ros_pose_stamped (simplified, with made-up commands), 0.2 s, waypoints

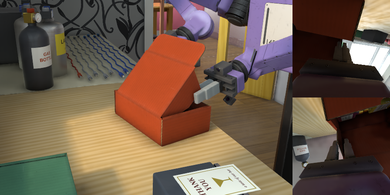R 529 -164 861, 87 -1 -48, 4 100 4, 22. L 527 39 831, 97 3 -25, -5 100 -4, 5. Base. Camera 1050 607 1119, -51 -78 -36, -84 55 0
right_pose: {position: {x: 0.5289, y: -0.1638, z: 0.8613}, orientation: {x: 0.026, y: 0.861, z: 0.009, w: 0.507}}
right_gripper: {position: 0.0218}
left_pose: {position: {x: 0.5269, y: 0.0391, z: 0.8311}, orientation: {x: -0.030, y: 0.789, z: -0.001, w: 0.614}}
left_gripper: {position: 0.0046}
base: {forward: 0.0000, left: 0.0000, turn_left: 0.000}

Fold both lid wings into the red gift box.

right_pose: {position: {x: 0.5031, y: -0.1856, z: 0.8825}, orientation: {x: -0.047, y: 0.880, z: -0.020, w: 0.472}}
right_gripper: {position: 0.0374}
left_pose: {position: {x: 0.5271, y: 0.0390, z: 0.8315}, orientation: {x: -0.030, y: 0.789, z: -0.001, w: 0.614}}
left_gripper: {position: 0.0000}
base: {forward: 0.0001, left: 0.0000, turn_left: 0.001}
